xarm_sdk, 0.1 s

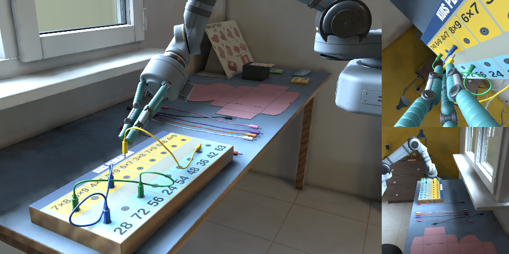R 528 450 133, 5 79 -61, -4 -61 -79, 7. Camera 57 1030 430, 45 -82 -35, -88 -48 0
arm.set_servo_cartesian([528.2, 449.5, 133.2, -127.9, -0.1, -3.6])
arm.set_gripper_position(48)

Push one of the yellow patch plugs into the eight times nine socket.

arm.set_servo_cartesian([529.3, 450.1, 102.0, -128.6, -0.5, -4.2])
arm.set_gripper_position(0)
